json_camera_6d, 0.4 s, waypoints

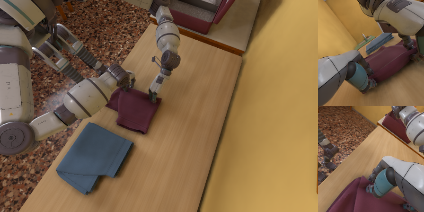R -194 -115 994, -13 55 83, 40 -73 55, 5, tips 21 39 153, 30 64 155, 6 66 155. L -35 -45 969, -17 64 75, 37 -67 65, 5, tips 22 -38 154, 30 -64 155, 6 -63 154. Base. Camera 1699, 5 -40 -91
{"right": {"position": [-0.194, -0.115, 0.994], "rotation": [-0.906, -0.404, 0.124, 0.402, -0.731, 0.551], "gripper": 0.005, "thumb": [0.021, 0.039, 0.153], "index": [0.030, 0.064, 0.155], "middle": [0.006, 0.066, 0.155]}, "left": {"position": [-0.035, -0.045, 0.969], "rotation": [-0.913, -0.389, 0.125, 0.372, -0.666, 0.647], "gripper": 0.005, "thumb": [0.022, -0.038, 0.154], "index": [0.030, -0.064, 0.155], "middle": [0.006, -0.063, 0.154]}, "base": [0.000, 0.000, 0.000]}

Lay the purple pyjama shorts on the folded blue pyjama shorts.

{"right": {"position": [-0.198, -0.120, 0.966], "rotation": [-0.906, -0.407, 0.118, 0.400, -0.728, 0.557], "gripper": 0.000, "thumb": [0.026, 0.080, 0.137], "index": [0.028, 0.038, 0.143], "middle": [0.007, 0.052, 0.148]}, "left": {"position": [-0.035, -0.049, 0.942], "rotation": [-0.912, -0.391, 0.122, 0.378, -0.688, 0.620], "gripper": 0.000, "thumb": [0.026, -0.080, 0.137], "index": [0.028, -0.036, 0.142], "middle": [0.007, -0.050, 0.147]}, "base": [0.000, 0.000, 0.000]}
